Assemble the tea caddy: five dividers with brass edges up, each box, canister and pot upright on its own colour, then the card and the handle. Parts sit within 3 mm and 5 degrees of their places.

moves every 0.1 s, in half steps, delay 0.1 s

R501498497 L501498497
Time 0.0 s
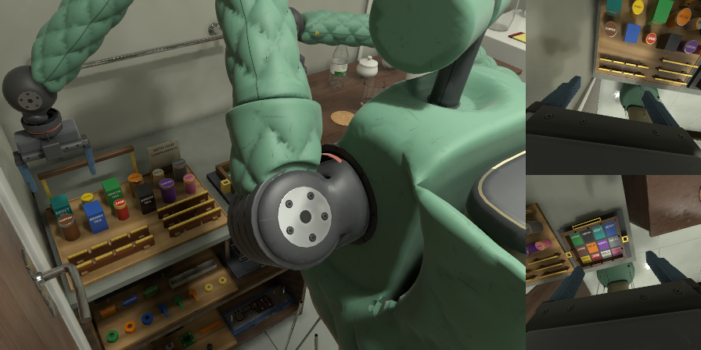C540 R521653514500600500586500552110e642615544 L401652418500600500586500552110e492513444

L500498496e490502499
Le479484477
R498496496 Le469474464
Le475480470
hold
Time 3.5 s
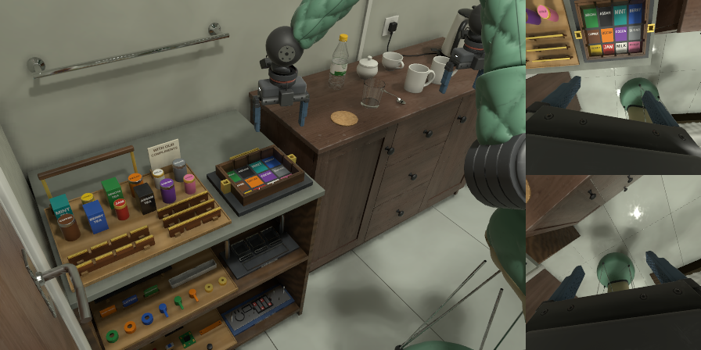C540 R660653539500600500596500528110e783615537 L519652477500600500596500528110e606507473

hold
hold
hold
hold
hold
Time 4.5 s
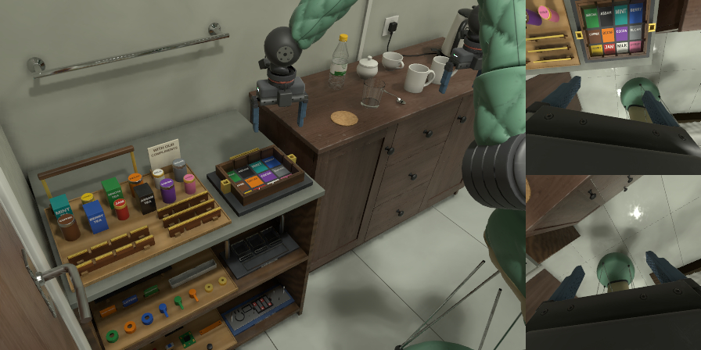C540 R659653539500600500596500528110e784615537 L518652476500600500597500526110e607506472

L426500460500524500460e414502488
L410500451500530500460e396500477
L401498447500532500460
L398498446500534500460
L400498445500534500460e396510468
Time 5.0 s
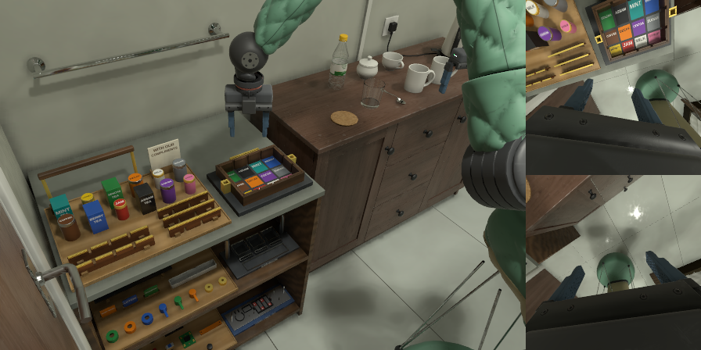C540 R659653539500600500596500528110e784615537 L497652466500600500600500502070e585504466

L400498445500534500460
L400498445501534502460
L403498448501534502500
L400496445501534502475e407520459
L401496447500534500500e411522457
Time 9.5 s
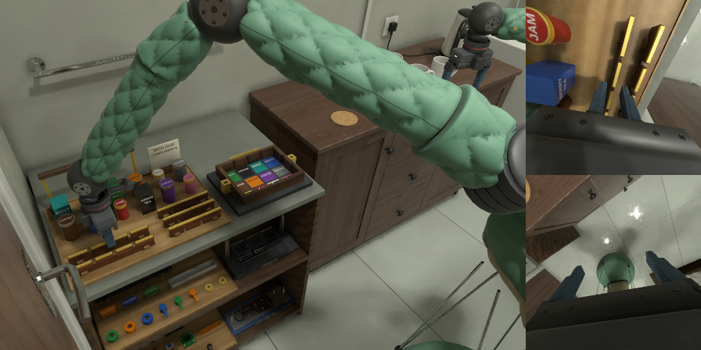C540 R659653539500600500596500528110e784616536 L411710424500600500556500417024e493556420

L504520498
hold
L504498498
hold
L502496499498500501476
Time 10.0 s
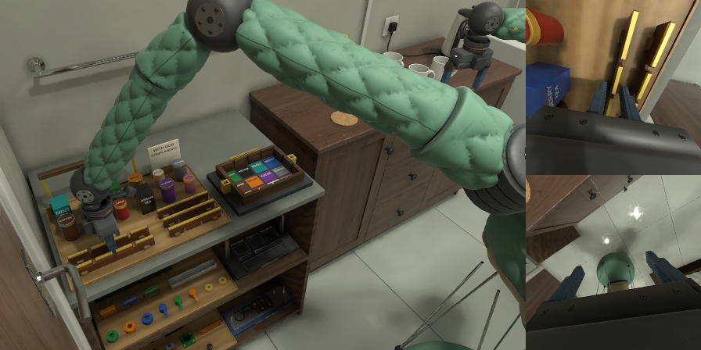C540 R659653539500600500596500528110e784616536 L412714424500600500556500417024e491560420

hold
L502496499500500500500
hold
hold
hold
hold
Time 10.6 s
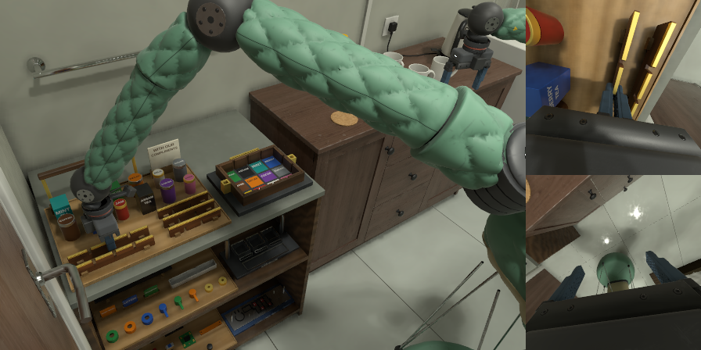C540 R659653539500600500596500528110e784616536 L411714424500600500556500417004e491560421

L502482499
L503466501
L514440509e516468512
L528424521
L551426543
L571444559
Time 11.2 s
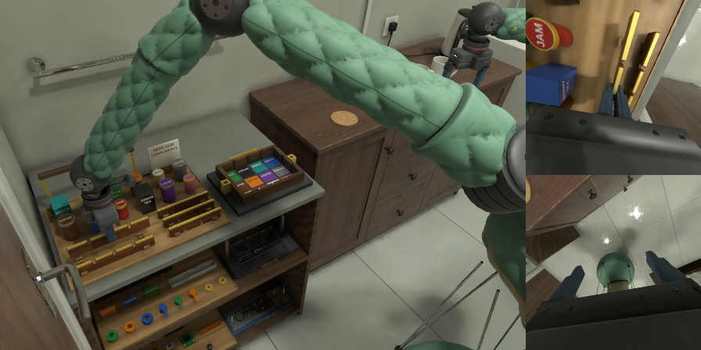C540 R659653539500600500596500528110e785616536 L414705426500600500556500417004e495551421

L585464572
L588480575
L588490575e541478560
L590494574
L590494574
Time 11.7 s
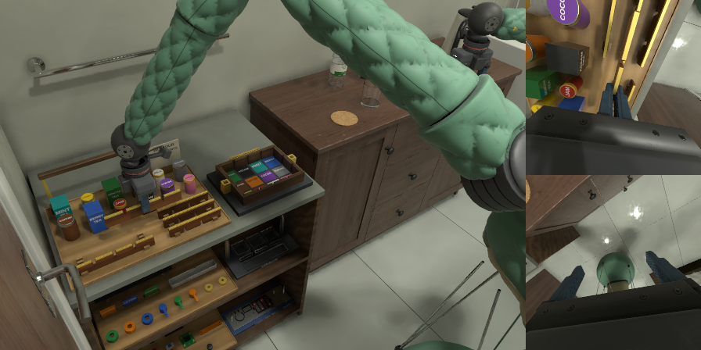C540 R659653539500600500596500528110e784616536 L435697444500600499556500417004e508538434

L591494576
L591494576
L592496578
L588496575
L588498575e563504579
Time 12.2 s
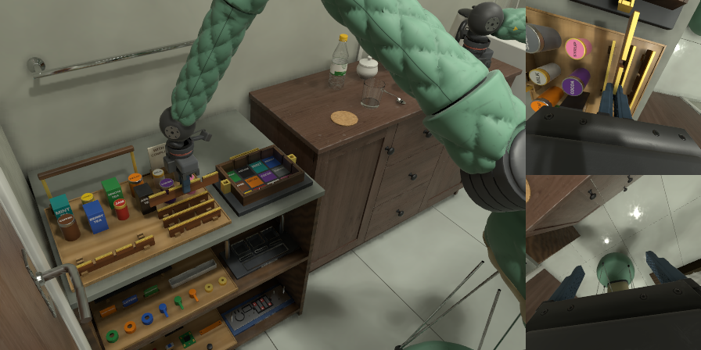C540 R659653539500600500596500528110e784615536 L458696464500600499556500417004e522532449

L591496576e586512604
L590496574e606520620
L591494576e616528622
L591496576e620532612
L588496575e621536603
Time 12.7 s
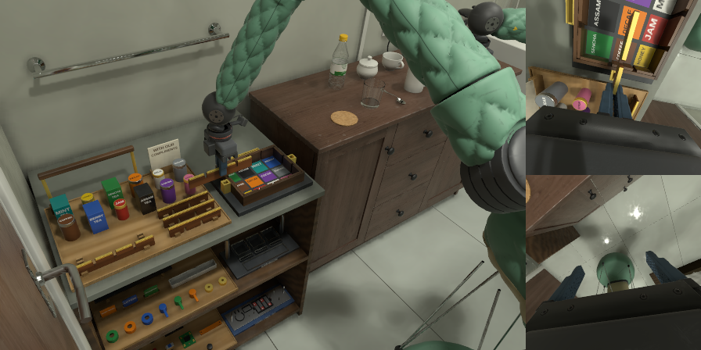C540 R659653539500600500596500528110e784615536 L482696483500600499556500417004e545532472

L586498571e624540594
L578498565e611540579
L560500552e588540562
L539508534e559540546
L520514516e531538533
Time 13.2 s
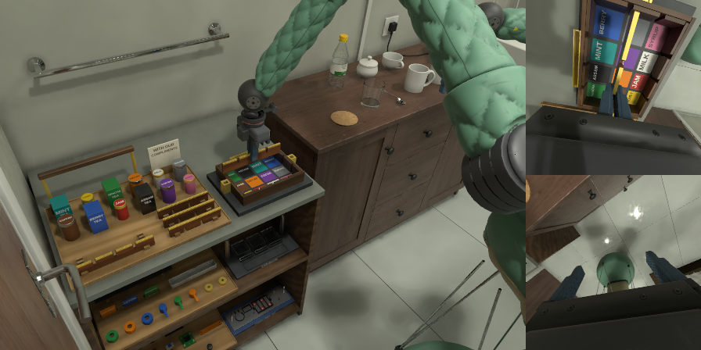C540 R660653539500600500596500528110e784615537 L503697500500600499556500417004e574537490

Le511530521
L499502498
hold
hold
hold
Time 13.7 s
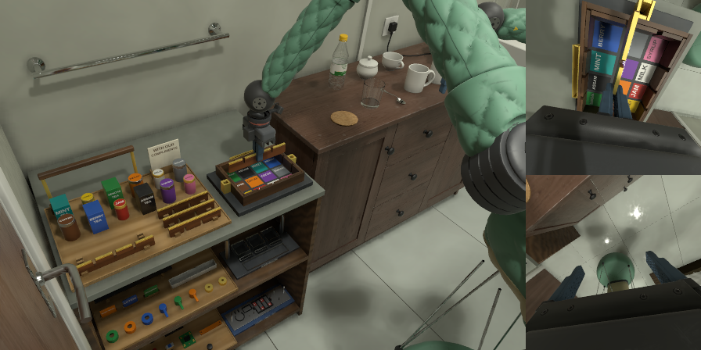C540 R659653539500600500596500528110e784615536 L505699503500600500556500417004e578540493

hold
L498498496
L495500496
hold
hold
hold
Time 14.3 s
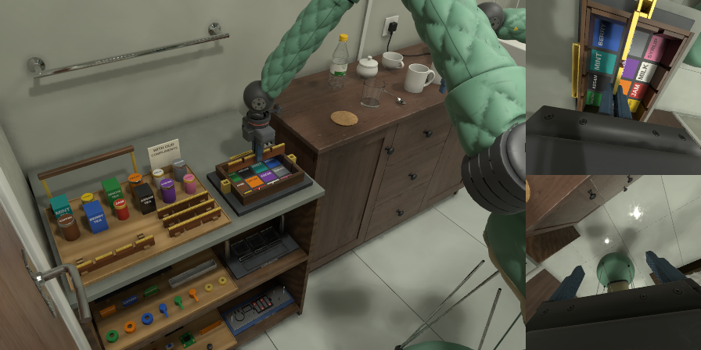C540 R660653539500600500596500528110e784615537 L505699503500600500556500417004e577540493

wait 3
L501504497
L502510499502502499500e502528517
L502516499e503534519
L499518498e504536520
L500520496e502538521
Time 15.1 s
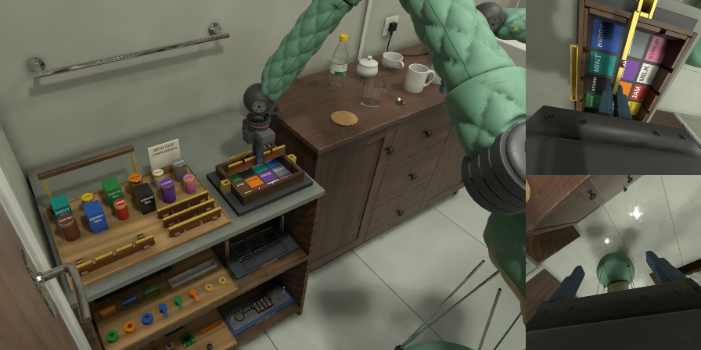C540 R660653539500600500596500528110e784615537 L505702503501600500555500417004e577542494

L501518497e502536521
L501522497e502538520
L499524498e502542521
L501526497e502544521
L499520498e504542520
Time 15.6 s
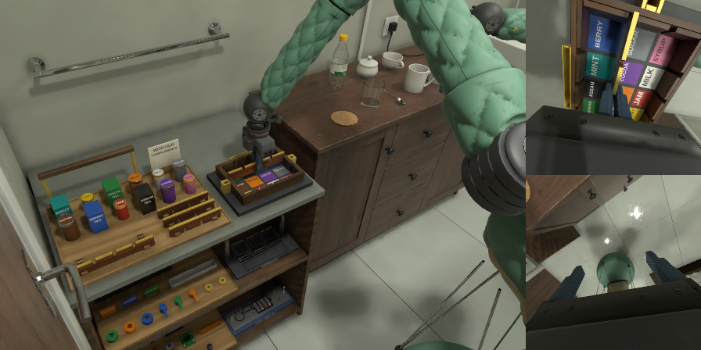C540 R660653539500600500596500528110e784615537 L505708503501600500555500417004e576548497

L501516497e511540521
L499510498e517538523
hold
hold
hold
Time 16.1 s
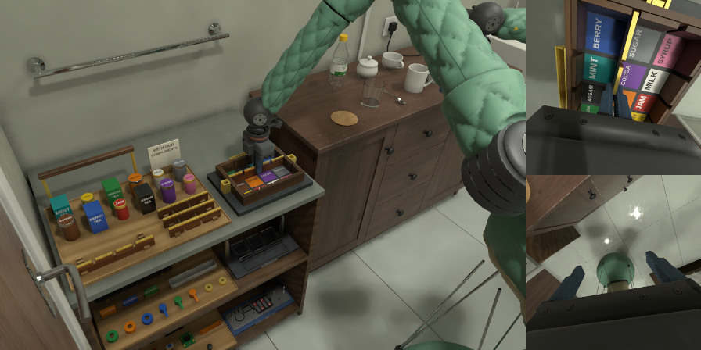C540 R660653539500600500596500528110e784615537 L505711503500600500555500417004e578553499

hold
L501498497
hold
hold
L499498498500500500511
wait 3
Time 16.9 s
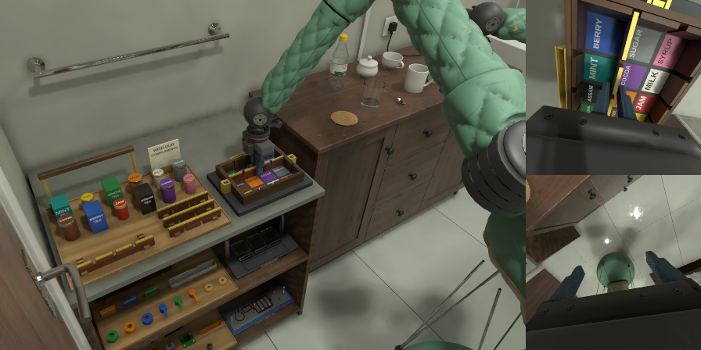C540 R660653539500600500596500528110e784615536 L505711503500600500555500417015e578553499

hold
hold
hold
hold
hold
L500486496e525522516
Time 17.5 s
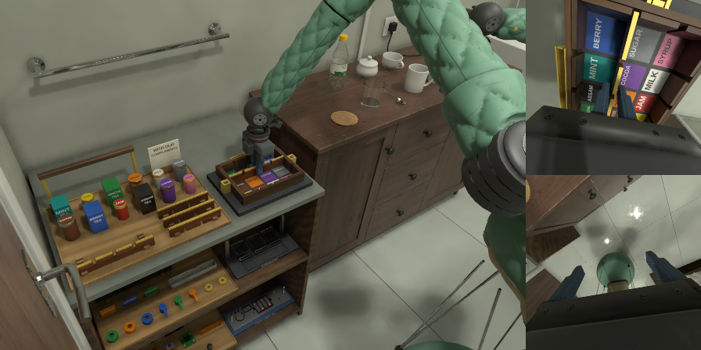C540 R660653539500600500596500528110e784615536 L505711503500600500555500417015e578553499

L495470491e547526524
L480450476e560538531
L462438459500500500509e553542531
L443446440e505530513
L428462425
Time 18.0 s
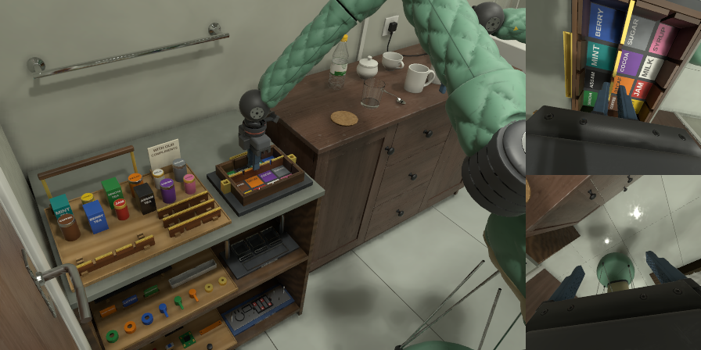C540 R660653539500600500596500528110e784615537 L500701497500600500555500417015e587556503

L418482415
L417492413
L418496415
L419496414e413520474
L418498412e410520469
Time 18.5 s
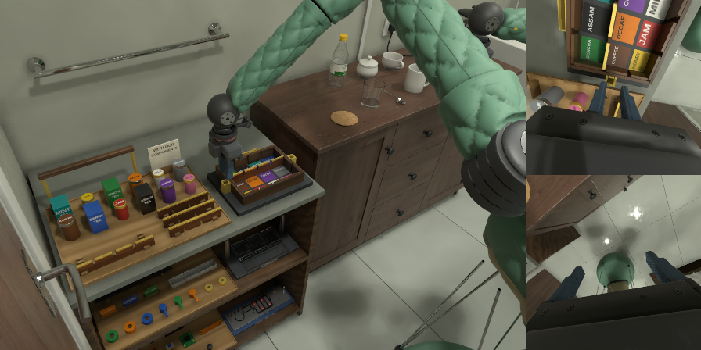C540 R659653539500600500596500528110e784615536 L481698479501600500555500417024e570556498

L419498414
L419498414
L420498416
L420496416
L421496418
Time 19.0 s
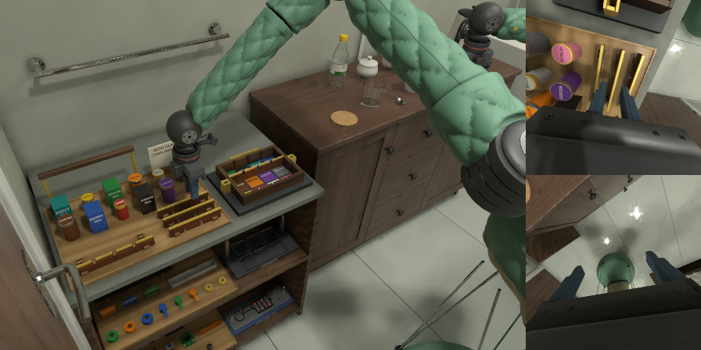C540 R659653539500600500596500528110e784615537 L457698455501600500555500417024e543560486

L421496413e424530457
L422496415e427528453
L421496413
L420496416
L421496418
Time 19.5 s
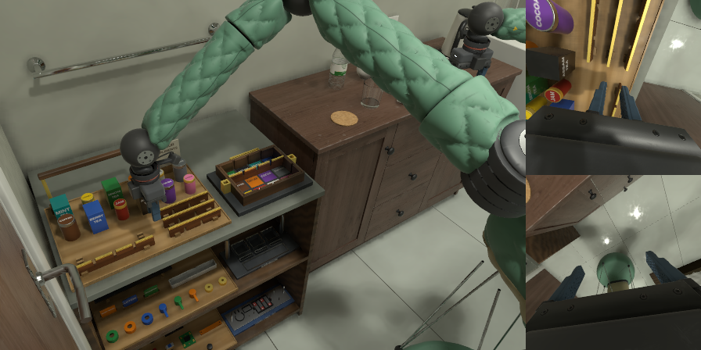C540 R659653539500600500596500528110e784615536 L435698433501600500555500417024e523565473

L424500418
L437510430
L449522443
L471524468
L491520487
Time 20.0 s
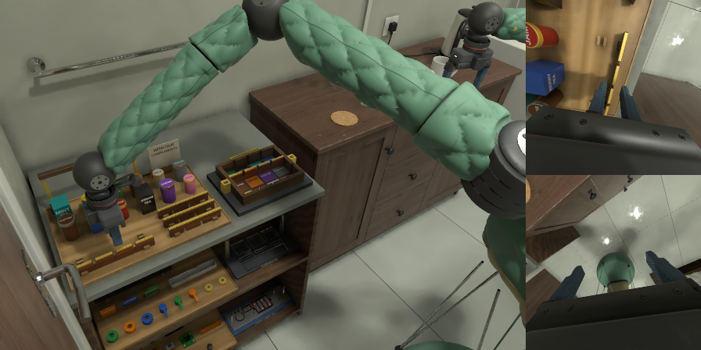C540 R659653539500600500596500528110e784616536 L418701417501600500555500417024e510573462

L501510497
hold
hold
hold
hold
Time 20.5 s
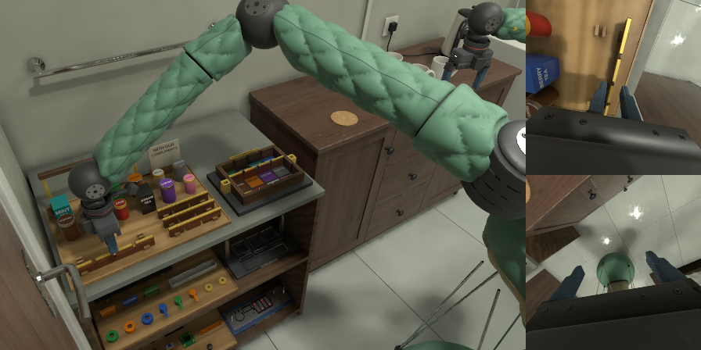C540 R659653539500600500596500528110e784616536 L417704416500600500555500417024e508575460

hold
L504496500
L505494502
hold
hold
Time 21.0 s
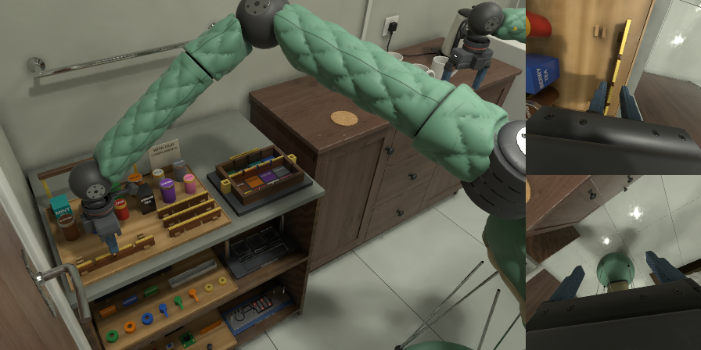C540 R659653539500600500596500528110e784616536 L417704416500600500555500417024e509575461

hold
L502508499
L503522501498498501500
L503534501
L503538501500500500500
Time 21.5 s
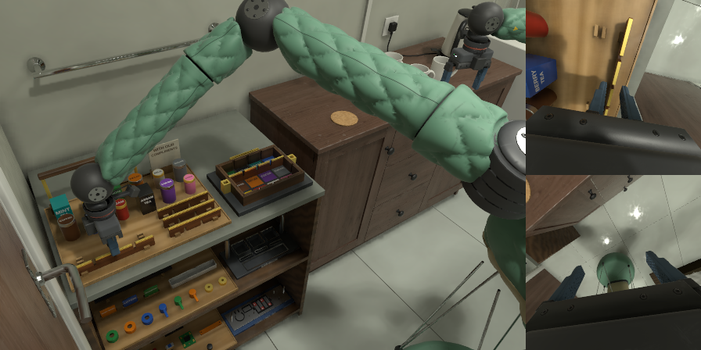C540 R659653539500600500596500528110e784616536 L417708416500600499556499417024e508577461

L502532499
L502520499
hold
hold
hold
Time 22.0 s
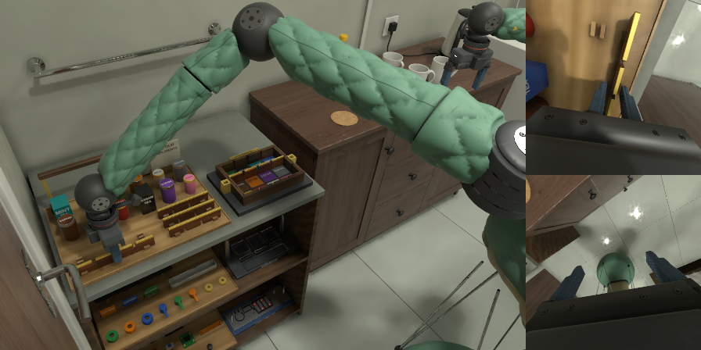C540 R659653539500600500596500528110e784615536 L417714416500600500556499417024e507582460

L502496499500500500476
hold
hold
L502496499
hold
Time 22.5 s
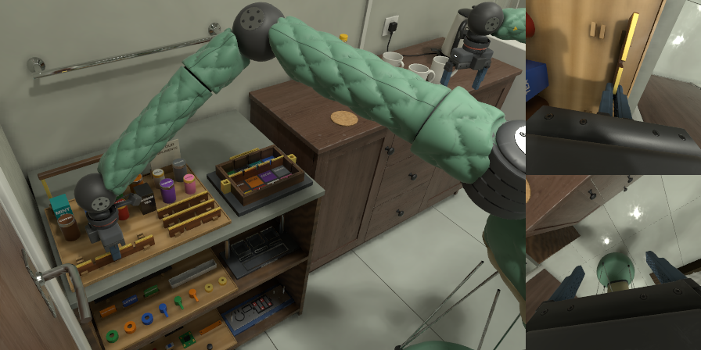C540 R659653539500600500596500528110e784616536 L417714416500600499556499417004e507582461

hold
L502482499
L504466500
L514440509e519466515
L528422519e536450528
L550422539e553450547
L573438559e566454560
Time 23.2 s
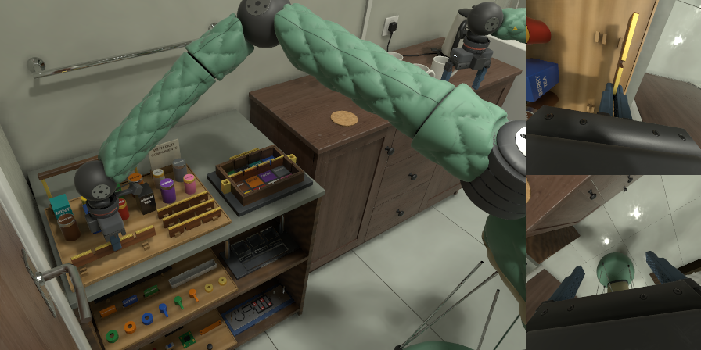C540 R659653539500600500596500528110e785615536 L421702419500600500556500417004e514570465

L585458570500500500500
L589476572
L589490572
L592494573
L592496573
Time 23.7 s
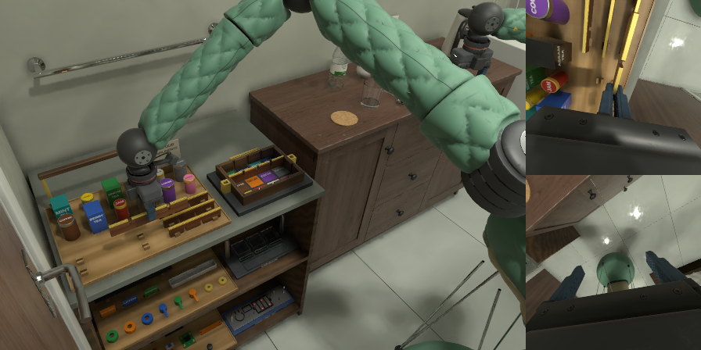C540 R659653539500600500596500528110e784615536 L441695435500600500556500417004e530560477

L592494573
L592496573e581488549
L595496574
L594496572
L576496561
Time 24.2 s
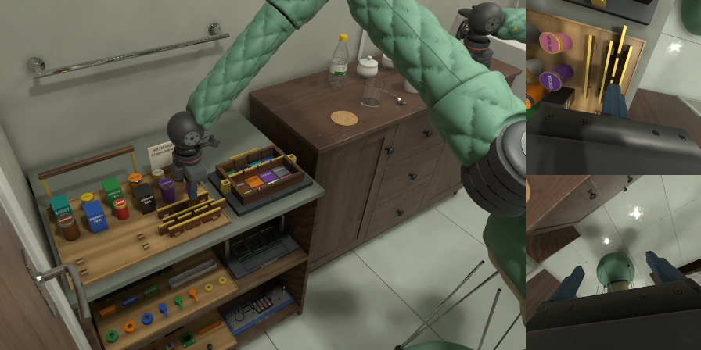C540 R659653539500600500596500528110e784615537 L465695454500600500556500417000e551554489

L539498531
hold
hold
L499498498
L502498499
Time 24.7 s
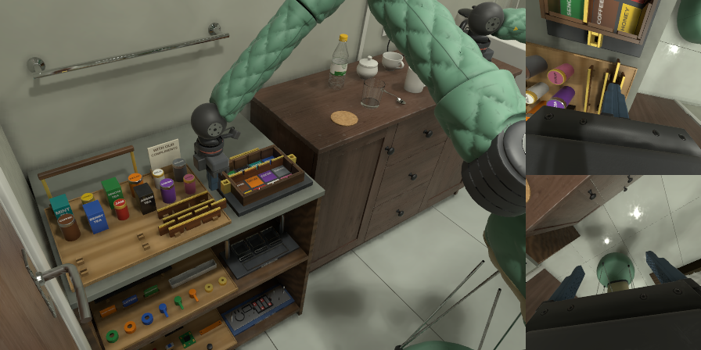C540 R659653539500600500596500528110e784615537 L475695462500600499556500417000e561552493

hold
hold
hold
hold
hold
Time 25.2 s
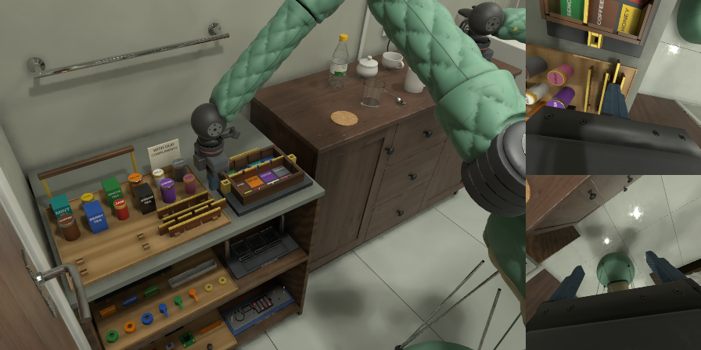C540 R659653539500600500596500528110e784615536 L475695463500600500556500417000e561552493

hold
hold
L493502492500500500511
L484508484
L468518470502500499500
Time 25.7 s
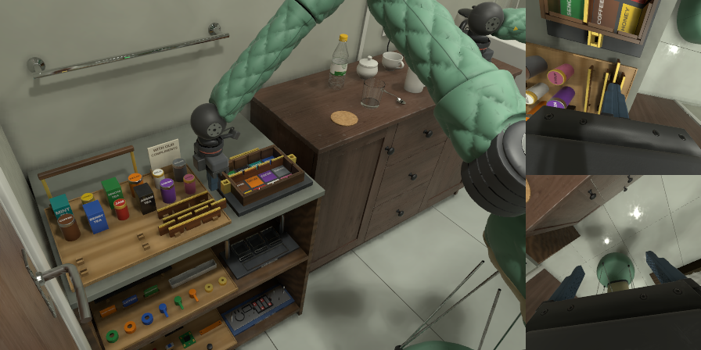C540 R659653539500600500596500528110e784615537 L474695462500600499556499417010e559554492

L454526461
L452530458504500498500
L457526462
L469518471
L482508483500498500500
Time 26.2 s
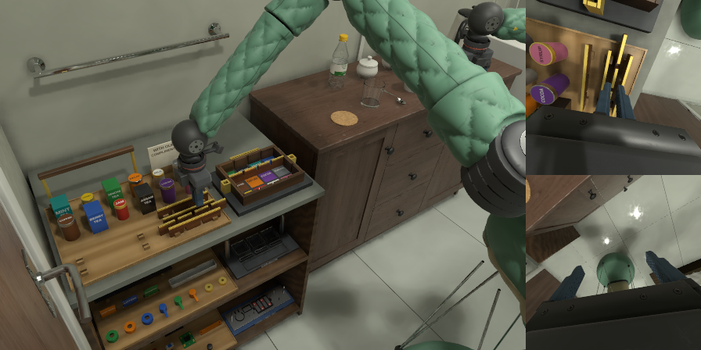C540 R659653539500600500596500528110e784615537 L464702454502600501556500417011e546559488

L493500492
L501496497500500500500
hold
hold
hold
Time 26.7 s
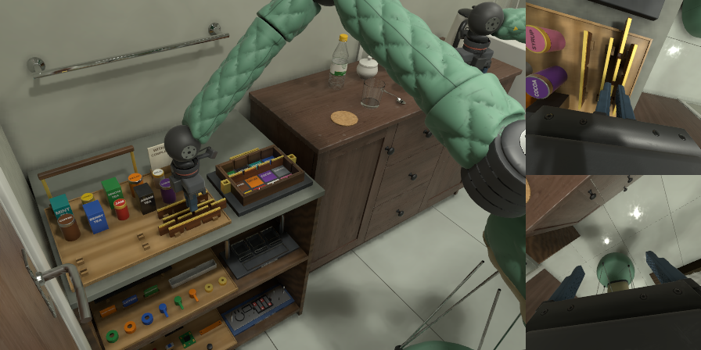C540 R659653539500600500596500528110e784615536 L461703452502600501556500417011e543561487

hold
hold
L501496497
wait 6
L504506500
L505514502
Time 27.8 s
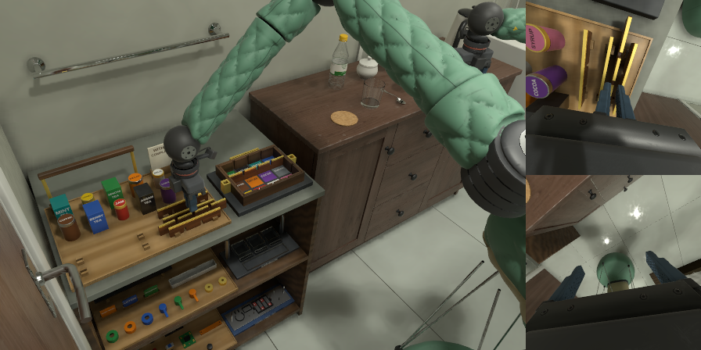C540 R659653539500600500596500528110e784615537 L461704451502600501556500417011e543561487

L505520502
L504522500
L504522498
L502520499
L502516499e492520502
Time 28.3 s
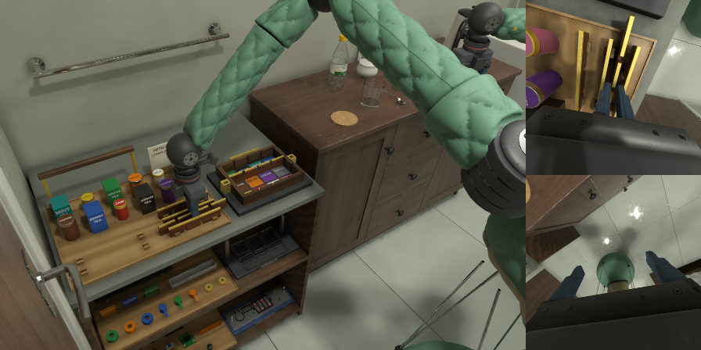C540 R659653539500600500596500528110e784615537 L462709452502600501556500417011e541565487

L502512499e494516501
Le497516504
L504500498
hold
hold
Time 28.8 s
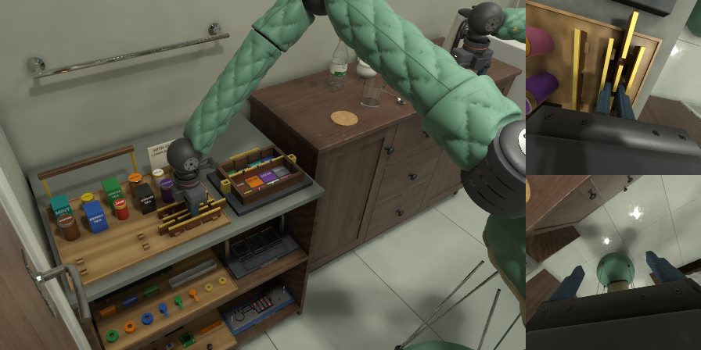C540 R659653539500600500596500528110e784615537 L462713452502600501556500417011e540566486

L502496499501500502489
hold
hold
hold
hold
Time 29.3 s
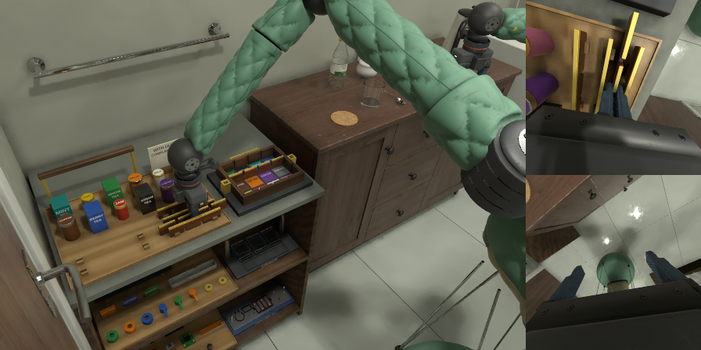C540 R659653539500600500596500528110e784615537 L462713452501600501556500417004e539566486

hold
L502482499
L502464499
L504436500
L511414503
L530410522
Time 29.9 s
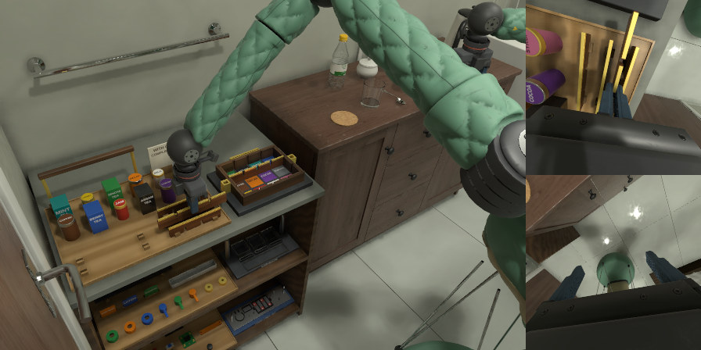C540 R659653539500600500596500528110e784615536 L463702452501600502556501417004e545558487

L552422542
L573444559
L587462569498502501500
L591480571e602492541
L592490573e600496537
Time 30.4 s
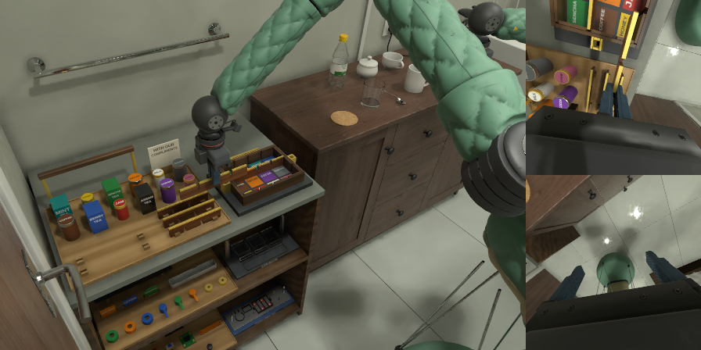C540 R659653539500600500596500528110e784616537 L479689465500600501555500417004e564549493

L592494573500500500500e601502536
L591498571e600510534
L588504571500500500500e597514532
L585514570e591524530
L569530556500500500500e567532527
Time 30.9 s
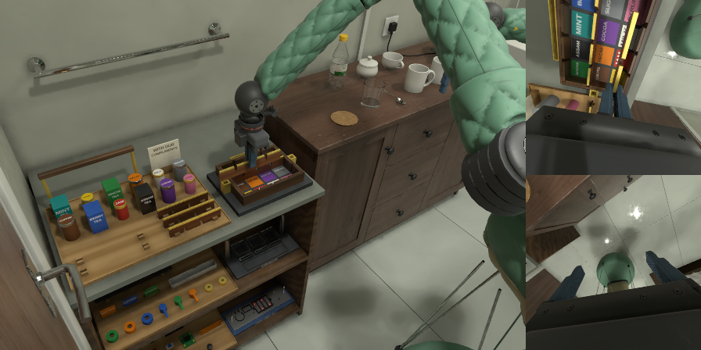C540 R660653539500600500596500528110e784615537 L503689484500600500556500417004e590547499

L550542539e540538524
L527540520500500500500e514536517
L508530507
L500514500
hold
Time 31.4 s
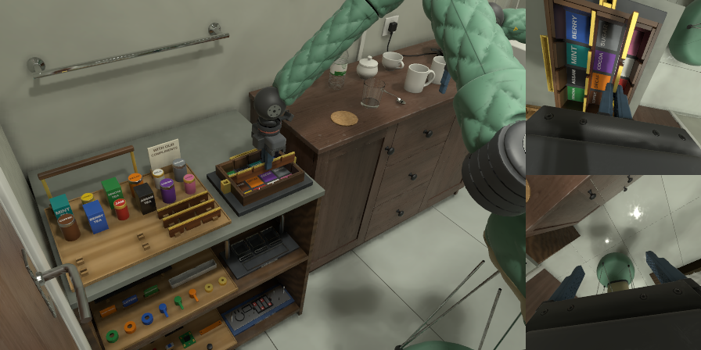C540 R659653539500600500596500528110e784615537 L512698492500600500556500417004e599552503

hold
hold
hold
hold
hold
hold
